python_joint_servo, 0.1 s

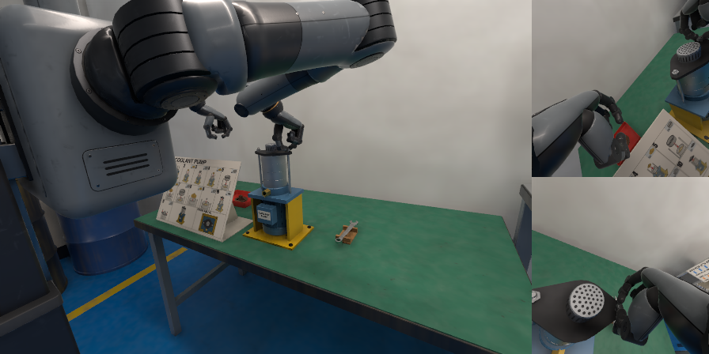R joints 89 51 -88 116 57 -86 110, 578 -52 312, 0 0 -100, 92 -39 0, 1, tips 16 34 107, 25 57 109, 6 45 64, -13 42 57. L joints 27 77 -20 127 64 -70 37, 551 254 351, 1 0 -100, -97 26 -1, 6, tips 18 -31 108, 25 -62 109, 6 -43 74, -13 -40 67. Torso joints 679. Base. Camera -94 -499 456, 74 61 -27, 62 -78 -8
right.servo_j([1.553, 0.895, -1.529, 2.022, 0.995, -1.508, 1.927])
right.gripper.move(0.001)
right.move_thumb(0.016, 0.034, 0.107)
right.move_index(0.025, 0.057, 0.109)
right.move_middle(0.006, 0.045, 0.064)
right.move_ring(-0.013, 0.042, 0.057)
left.servo_j([0.478, 1.350, -0.350, 2.224, 1.122, -1.230, 0.641])
left.gripper.move(0.006)
left.move_thumb(0.018, -0.031, 0.108)
left.move_index(0.025, -0.062, 0.109)
left.move_middle(0.006, -0.043, 0.074)
left.move_ring(-0.013, -0.040, 0.067)
torso.move(0.679)
base.move(0.000, 0.000, 0.000)

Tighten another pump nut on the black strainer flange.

right.servo_j([1.604, 0.714, -1.522, 1.844, 1.196, -1.792, 2.341])
right.gripper.move(0.000)
right.move_thumb(0.018, 0.041, 0.104)
right.move_index(0.024, 0.050, 0.105)
left.servo_j([0.476, 1.349, -0.350, 2.223, 1.121, -1.228, 0.640])
left.move_thumb(0.018, -0.030, 0.108)
torso.move(0.680)
